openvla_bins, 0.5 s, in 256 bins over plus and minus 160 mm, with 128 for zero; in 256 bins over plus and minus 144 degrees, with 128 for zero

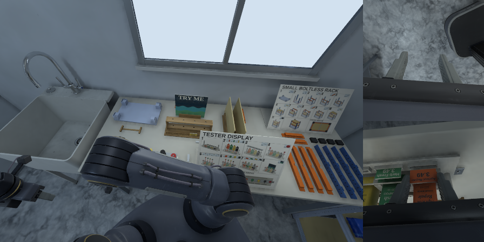R -296 239 762, 5 15 99, -99 -8 7, 47. L -522 283 522, 0 62 79, 100 7 -6, 55. Base. Head -25 52. Camera 799, 0 -61 -79

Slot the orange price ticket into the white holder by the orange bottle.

128 133 135 128 128 128 95 128 128 128 128 128 128 128 128 128 128 128 128
